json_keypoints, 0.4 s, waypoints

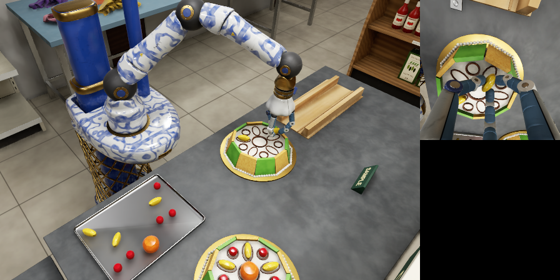R 488 324 941, -1 0 -100, 95 -31 0, 20, tips 0 -17 147, 15 9 146, -16 9 146. Base. Camera 940 -403 1675, -53 49 -69, 68 74 1
{"arm": {"points": [488.6, 324.7, 1060.7, 468.8, 330.4, 940.8, 506.8, 318.0, 940.6], "thumb": [0.0, -17.4, 147.0], "index": [15.3, 9.4, 145.8], "middle": [-16.1, 9.2, 146.3]}, "base": [0.0, 0.0, 0.000]}

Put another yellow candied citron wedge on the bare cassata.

{"arm": {"points": [488.1, 324.4, 1045.9, 476.0, 327.5, 925.9, 499.9, 319.6, 925.9], "thumb": [0.0, -10.9, 143.7], "index": [11.3, 5.5, 143.8], "middle": [-10.3, 4.3, 143.3]}, "base": [-0.1, 0.3, -0.001]}
